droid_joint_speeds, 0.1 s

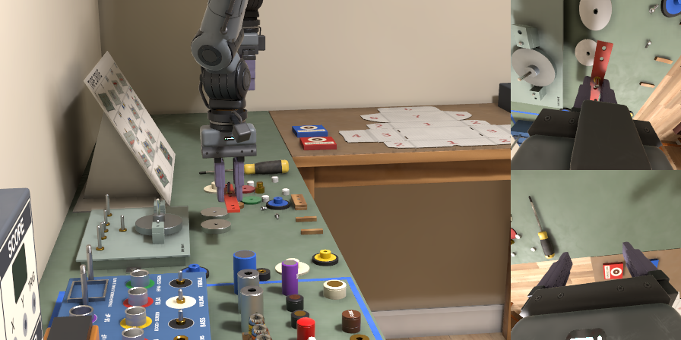R joints 19 60 -86 123 -40 -56 -60, 138 -223 179, 2 3 -100, 6 -100 -3, 94. L joints 41 60 -113 96 -23 -27 26, 209 363 80, 0 0 -100, -100 -4 0, 21. Torso joints 715. Base. Camera 268 1793 526, -7 -96 -27, -100 8 -2

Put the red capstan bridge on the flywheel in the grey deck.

[0.00, -0.02, -0.01, -0.06, 0.07, 0.02, -0.06, 0.00, 0.46, -0.25, -0.05, -0.41, -0.41, 0.39, 0.09, 1.00, 0.017, 0.000, 0.000, 0.00]
